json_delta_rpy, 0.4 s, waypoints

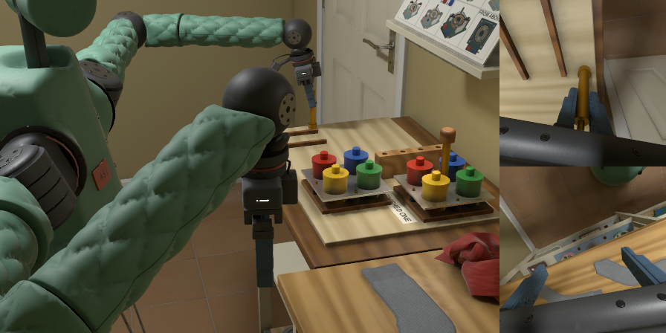R 447 -422 1125, 0 0 -100, 0 100 0, 110. L 622 694 934, 22 -4 -98, 15 99 -1, 17. Base. Camera 436 -1180 1603, 0 91 -42, 100 -1 -4

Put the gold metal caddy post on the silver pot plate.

{"right": {"position": {"x": 0.1, "y": 0.1, "z": 0.0}, "rotation": {"roll": 0.1, "pitch": 0.0, "yaw": 0.0}}, "left": {"position": {"x": 1.2, "y": -22.3, "z": 115.4}, "rotation": {"roll": 0.0, "pitch": -0.1, "yaw": 0.0}, "grip": 0.08}}
